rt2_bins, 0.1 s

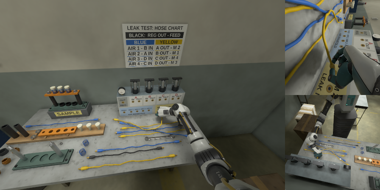R 614 -414 884, 74 -19 -65, 26 97 0, 4, tips 14 32 107, 19 57 111, 6 46 62, -10 44 56, -23 42 51. Base. Head -22 33. Camera 84 -39 1498, 76 -31 -56, -38 -93 0

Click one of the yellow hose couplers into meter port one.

0 131 126 128 128 128 128 255 128 128 128 128 128 128 128 128 128 128 128 128 128 128 128 128 128 128 128 128
